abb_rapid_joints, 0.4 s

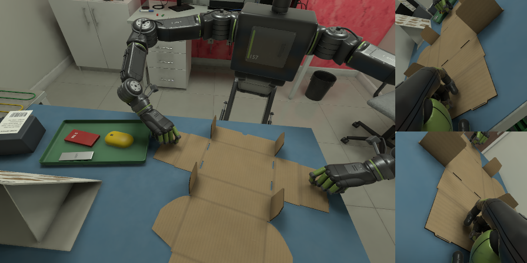R joints 87 60 -103 81 138 -52 -87, 518 -272 800, 17 13 -98, 13 98 16, 27, tips 15 18 106, 16 77 108, 6 43 74, -10 40 66, -22 39 59. L joints 85 61 -100 82 135 -52 -85, 517 273 800, 18 -13 -97, -14 98 -15, 26, tips 15 -19 106, 16 -76 107, 6 -43 74, -10 -40 66, -21 -39 60. Torso joints 311. Base. Camera 932 -33 1367, -66 -19 -73, -32 95 4
T_ROB_R: MoveAbsJ [87.0,60.0,-103.0,80.7,137.9,-52.0,-86.9], vmax, fine, tool0;
T_ROB_R: g_MoveTo 27.2;
T_ROB_R: Set_thumb [15.1,17.8,106.2];
T_ROB_R: Set_index [16.2,76.6,107.9];
T_ROB_R: Set_middle [6.4,43.4,74.3];
T_ROB_R: Set_ring [-10.3,39.8,66.0];
T_ROB_R: Set_little [-21.8,39.4,59.4];
T_ROB_L: MoveAbsJ [84.9,60.9,-99.9,81.9,135.3,-51.6,-84.9], vmax, fine, tool0;
T_ROB_L: g_MoveTo 26.3;
T_ROB_L: Set_thumb [14.9,-18.6,106.0];
T_ROB_L: Set_index [16.1,-76.5,107.2];
T_ROB_L: Set_middle [6.1,-43.3,74.0];
T_ROB_L: Set_ring [-10.0,-40.4,66.2];
T_ROB_L: Set_little [-21.2,-39.2,60.1];
Set_torso [310.7];
Set_base [0.0,0.0,0.0];

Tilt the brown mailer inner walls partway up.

T_ROB_R: MoveAbsJ [88.2,59.2,-104.4,83.2,134.6,-49.7,-83.0], vmax, fine, tool0;
T_ROB_R: g_MoveTo 28.1;
T_ROB_R: Set_thumb [16.1,16.8,107.2];
T_ROB_R: Set_index [16.1,77.0,108.1];
T_ROB_R: Set_middle [6.4,43.4,74.4];
T_ROB_R: Set_ring [-10.3,39.7,66.0];
T_ROB_R: Set_little [-21.5,39.6,59.2];
T_ROB_L: MoveAbsJ [86.2,59.7,-101.2,83.8,132.1,-50.3,-80.6], vmax, fine, tool0;
T_ROB_L: g_MoveTo 28.7;
T_ROB_L: Set_thumb [17.1,-15.6,106.9];
T_ROB_L: Set_index [16.0,-76.6,107.3];
T_ROB_L: Set_middle [6.1,-43.4,73.9];
T_ROB_L: Set_ring [-10.1,-40.6,66.1];
T_ROB_L: Set_little [-21.6,-38.7,60.4];
Set_base [0.0,0.1,0.0];
